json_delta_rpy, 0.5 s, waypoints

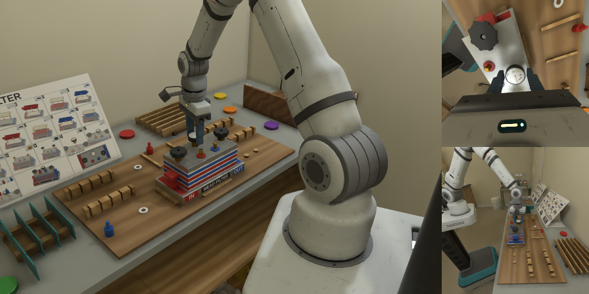R 483 -328 153, 0 0 -100, 79 -61 0, 49. Base. Camera 55 580 703, 31 -81 -50, -93 -36 1

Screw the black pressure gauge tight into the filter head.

{"arm": {"position": {"x": -0.2, "y": 0.7, "z": 0.1}, "rotation": {"roll": -0.2, "pitch": -0.2, "yaw": 61.4}}, "base": {"forward": 0.1, "left": 0.0, "turn_left": 0.0}}
